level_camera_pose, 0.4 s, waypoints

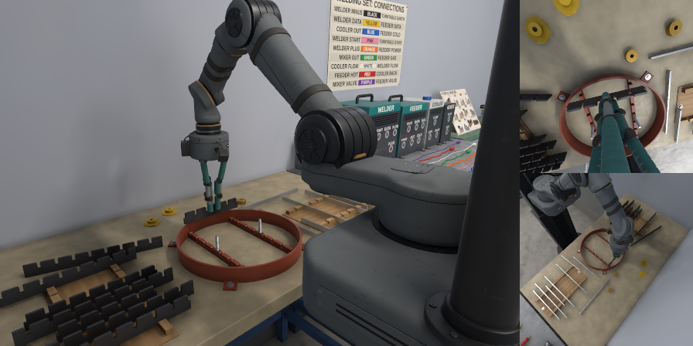R -130 363 873, 0 100 0, 32 0 95, 10. Base. Camera 440, 0 30 95, 100 1 0
R467591468500600500532500595010 B500500500

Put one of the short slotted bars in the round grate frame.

R468592468500600501532500595000
